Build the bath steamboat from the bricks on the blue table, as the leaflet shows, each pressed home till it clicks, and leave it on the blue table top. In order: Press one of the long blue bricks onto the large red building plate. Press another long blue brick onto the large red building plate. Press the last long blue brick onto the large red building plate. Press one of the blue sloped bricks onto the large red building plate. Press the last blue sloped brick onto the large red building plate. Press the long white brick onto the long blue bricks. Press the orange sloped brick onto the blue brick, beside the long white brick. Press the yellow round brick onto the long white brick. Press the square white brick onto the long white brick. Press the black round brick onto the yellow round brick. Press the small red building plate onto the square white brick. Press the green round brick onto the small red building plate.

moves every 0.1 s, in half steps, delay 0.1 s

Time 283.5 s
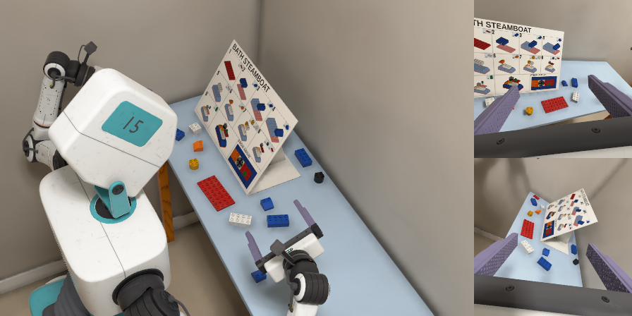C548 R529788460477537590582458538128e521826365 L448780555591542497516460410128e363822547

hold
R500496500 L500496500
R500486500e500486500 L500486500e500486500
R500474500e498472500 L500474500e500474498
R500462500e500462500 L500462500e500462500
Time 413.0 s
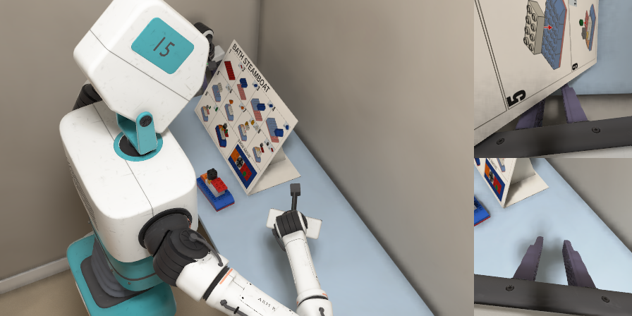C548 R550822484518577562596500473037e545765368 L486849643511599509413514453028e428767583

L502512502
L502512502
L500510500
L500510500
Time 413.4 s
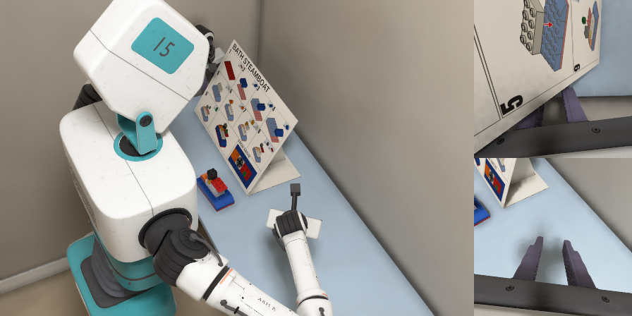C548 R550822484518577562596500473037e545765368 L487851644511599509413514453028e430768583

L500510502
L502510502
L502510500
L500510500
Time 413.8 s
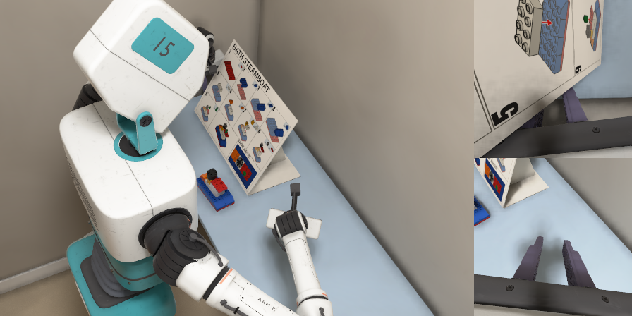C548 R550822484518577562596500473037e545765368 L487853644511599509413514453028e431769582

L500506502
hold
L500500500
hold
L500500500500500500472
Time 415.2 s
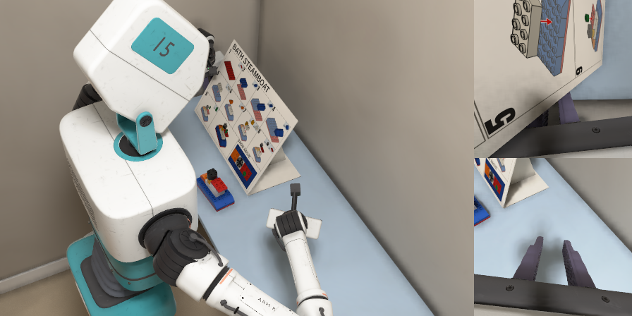C548 R550822484518577562596500473037e545765368 L487854644511599509413514453015e432769582

L498472498
L497472496
L495474497
L497474496
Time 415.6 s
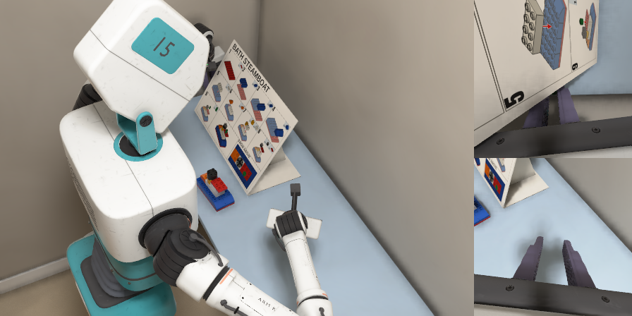C548 R550822484518577562596500473037e545765368 L486848643511599510413514453015e428767583

L495474497
L493474495
L489474494
L484474491
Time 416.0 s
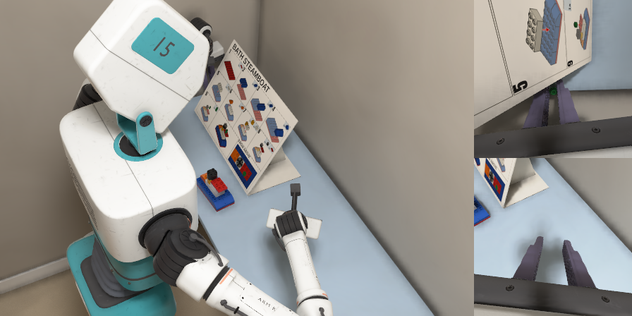C548 R550822484518577562596500473037e545765368 L485843642511599510413514453015e424765584

L475470484500500500500
L467464478502500500500
L458460463504500499500
L457458443
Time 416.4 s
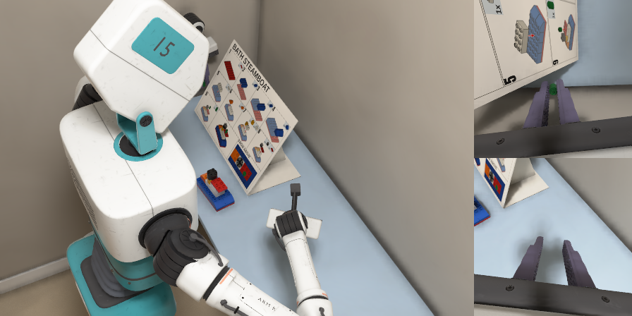C548 R550822484518577562596500473037e545765368 L479835638511599512413515453015e414761585

L472456416498500502500
L492456394493500505500
L508464384491498508500
L518472381491498508500
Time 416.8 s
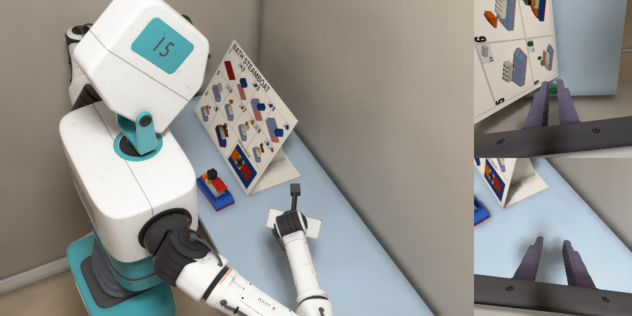C548 R550822484518577562596500473037e545764368 L474826619509599511413513453015e398753583

L522482380493498505500
L526490379493496505500
L530496378495496505500
L530500380495496505500
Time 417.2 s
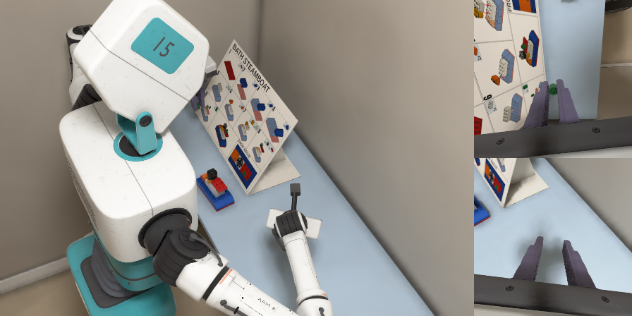C548 R550822484518577562596500473037e545765368 L478822592504600507414507450015e399753584

L528504381495496505500
L526506379497496505500e558526507
L524508379496496503500e565532502
L520512380494498503500e571538497
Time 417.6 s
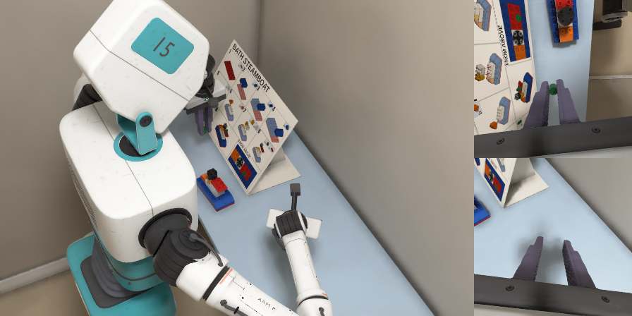C548 R550822484518577562596500473037e545765368 L484823565501600506415504447015e410759585

L519516384
L520516392498500502500
L518514413
L515512442498500502500
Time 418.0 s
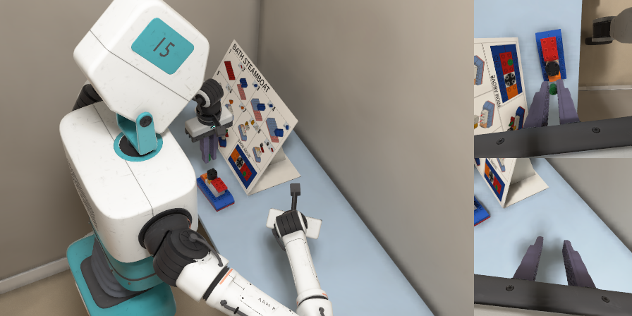C548 R550822484518577562596500473037e545765368 L488826540499600504415501447015e427768583

L509506472
hold
L500500500
hold
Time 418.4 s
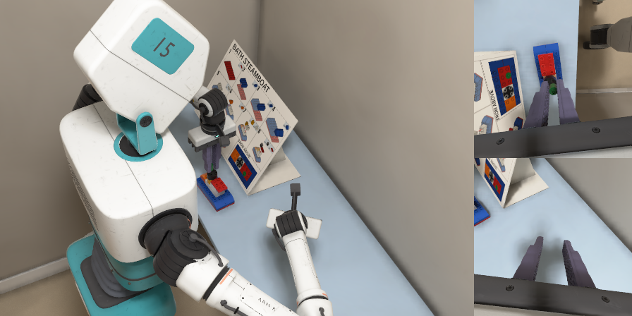C548 R550822484518577562596500473037e545765368 L490827535498600503415500447015e434772581

L502502498
L511510486
L521520472
L522528467
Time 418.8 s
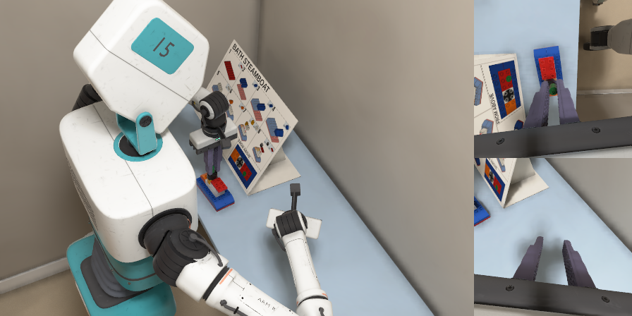C548 R550822484518577562596500473037e545765368 L491829532498600503415500447015e436773580

L519528472
L511524484
L503522493
L500516500
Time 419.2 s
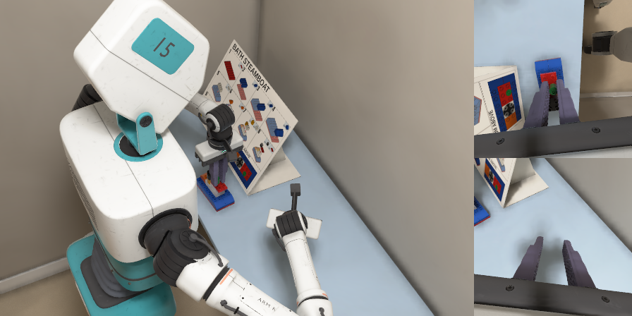C548 R550822484518577562596500473037e545765368 L495835527498600503415500447015e442777577

L500512500
L498510500
L498512500
L498516498
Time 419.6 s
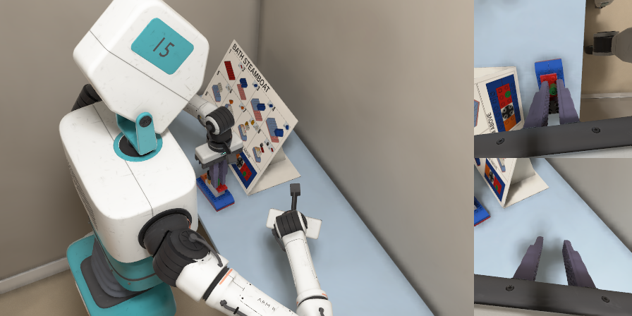C548 R550822484518577562596500473037e545765368 L495836528498600503415500447015e441778576

L496518499
hold
L496520499
hold
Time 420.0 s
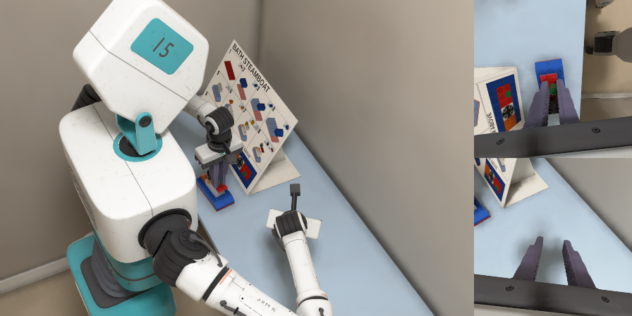C548 R550822484518577562596500473037e545765368 L495836528499600504415501447015e441778576

hold
L498510498
L498502498
L498502500
hold
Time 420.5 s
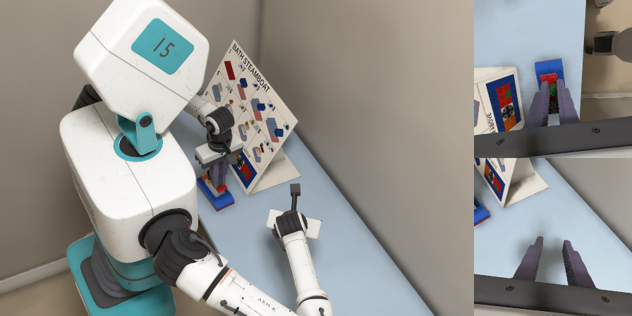C548 R550822484518577562596500473037e545765368 L495836528498600503415500447015e441778576

hold
L502502502
L502502500
L500502498
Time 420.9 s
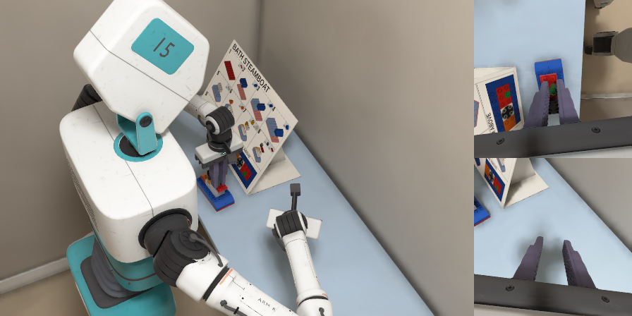C548 R550822484518577562596500473037e545765368 L495836528498600503415500447015e441778576

L497502496
L496502499
L498506500
L498512500
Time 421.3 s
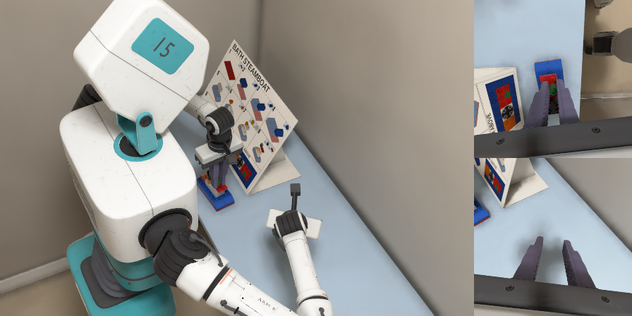C548 R550822484518577562596500473037e545765368 L495836527498600503415500447015e441778576

L500512500
L498510500
hold
hold
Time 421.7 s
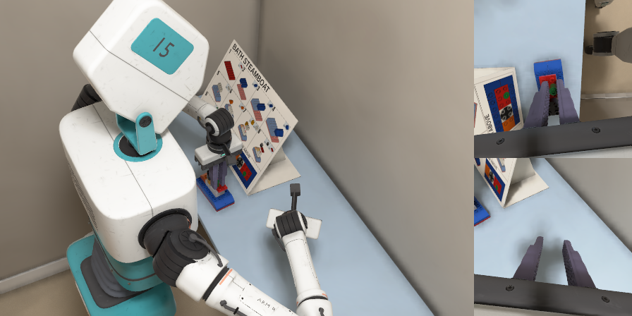C548 R550822484518577562596500473037e545765368 L494837527498600503415500447015e441778576

L500508500500500500510
L500504500500500500506
hold
hold
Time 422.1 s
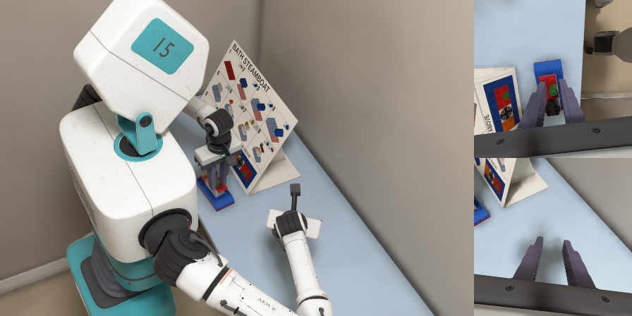C548 R550822484518577562596500473037e545765368 L494838527498600504415501447025e441778576

hold
hold
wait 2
L500470500
L499444506498500498540e503468514
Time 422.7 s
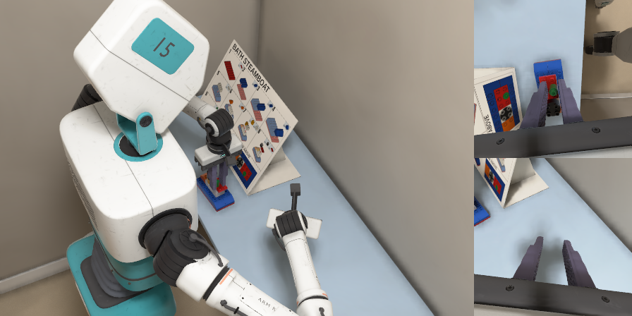C548 R550822484518577562596500473037e545765368 L494838527499600503415501447021e441778576

L486450535482500493540e434452537
L474468566467500486540
L468478579457500478540
L470478577454502474537
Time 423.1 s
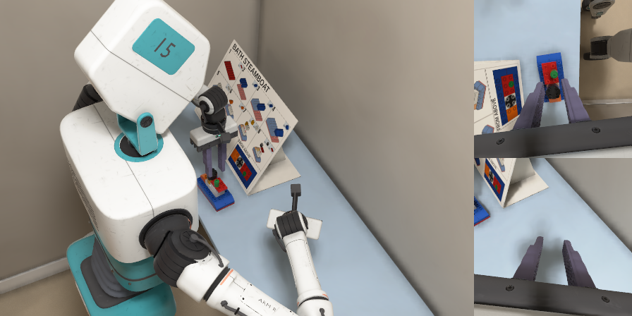C548 R550822484518577562596500473037e545765368 L492828535504599490415498447043e426769583

L476472566458500471500
L481466550462498471500
L485468527471498477500
L489474508481498485500
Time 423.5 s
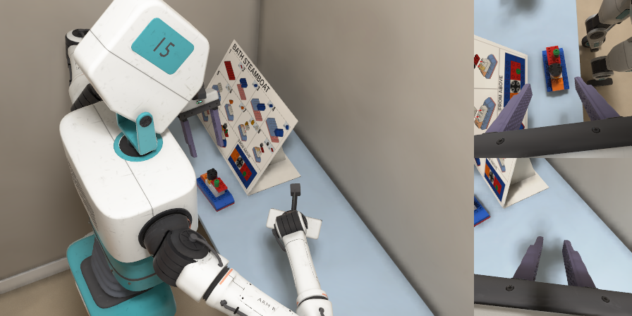C548 R550822484518577562596500473037e545765368 L486822549524588459415499447080e395753582

L494486499490500492500
L498496498
hold
hold
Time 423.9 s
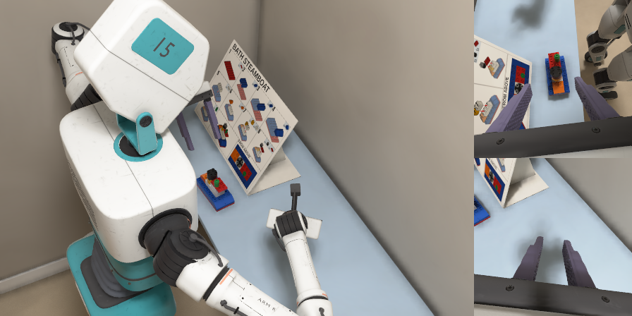C548 R550822484518577562596500473037e545765368 L484818550531582452415501447080e390748581

hold
hold
hold
hold
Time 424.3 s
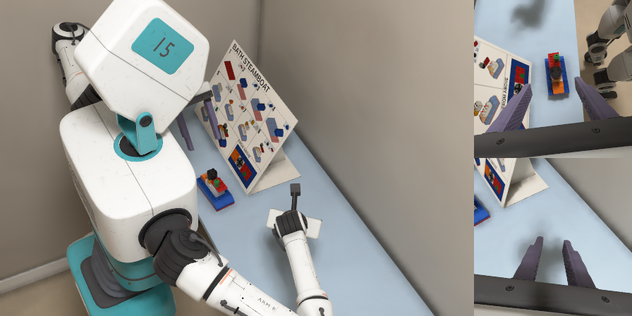C548 R550822484518577562596500473037e545765368 L484818550531582452415501447080e390748581

hold
hold
hold
hold
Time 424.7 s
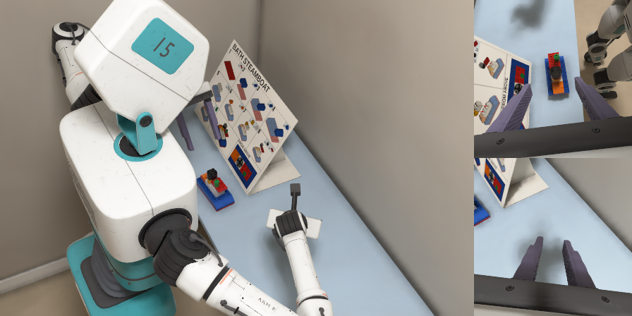C548 R550822484518577562596500473037e545765368 L484818550531582452415501447080e390748581

done
